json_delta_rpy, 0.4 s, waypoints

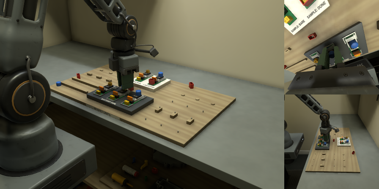R 430 -1 65, 1 0 -100, -40 -92 -1, 17. Base. Camera -215 -549 426, 72 54 -43, 59 -81 -2

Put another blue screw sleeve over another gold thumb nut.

{"arm": {"position": {"x": -1.3, "y": -0.1, "z": -4.1}, "rotation": {"roll": 0.4, "pitch": 0.3, "yaw": 0.0}, "grip": 0.12}}
